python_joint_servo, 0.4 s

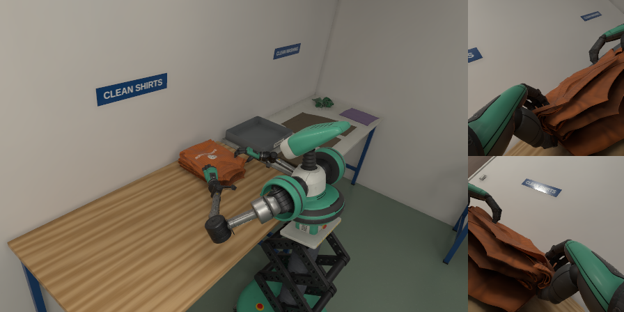R joints 21 34 -6 98 -78 30 115, 622 -195 865, 63 48 -61, 48 38 79, 43, tips 10 15 125, 21 72 125, 4 73 125, -12 72 122, -27 72 109. L joints 56 51 -67 106 -42 -17 103, 615 63 862, 65 -43 -63, -52 36 -77, 53, tips 8 -5 125, 21 -73 125, 4 -74 124, -13 -74 122, -28 -75 109. Torso joints 181. Base. Camera -441 1274 1964, 51 -69 -51, -75 -65 11
right.servo_j([0.358, 0.587, -0.109, 1.719, -1.364, 0.523, 2.014])
right.gripper.move(0.043)
right.move_thumb(0.010, 0.015, 0.125)
right.move_index(0.021, 0.072, 0.125)
right.move_middle(0.004, 0.073, 0.125)
right.move_ring(-0.012, 0.072, 0.122)
right.move_little(-0.027, 0.072, 0.109)
left.servo_j([0.983, 0.896, -1.176, 1.855, -0.739, -0.303, 1.795])
left.gripper.move(0.053)
left.move_thumb(0.008, -0.005, 0.125)
left.move_index(0.021, -0.073, 0.125)
left.move_middle(0.004, -0.074, 0.124)
left.move_ring(-0.013, -0.074, 0.122)
left.move_little(-0.028, -0.075, 0.109)
torso.move(0.181)
base.move(0.000, 0.000, 0.000)

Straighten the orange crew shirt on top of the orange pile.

right.servo_j([0.362, 0.586, -0.117, 1.717, -1.369, 0.522, 2.022])
right.gripper.move(0.011)
right.move_thumb(0.015, 0.035, 0.121)
right.move_index(0.020, 0.054, 0.122)
right.move_middle(0.004, 0.060, 0.123)
right.move_ring(-0.012, 0.058, 0.122)
right.move_little(-0.027, 0.060, 0.109)
left.servo_j([0.984, 0.887, -1.176, 1.850, -0.738, -0.304, 1.796])
left.gripper.move(0.013)
left.move_thumb(0.016, -0.035, 0.122)
left.move_index(0.021, -0.057, 0.122)
left.move_middle(0.005, -0.066, 0.123)
left.move_ring(-0.013, -0.069, 0.122)
left.move_little(-0.028, -0.071, 0.109)
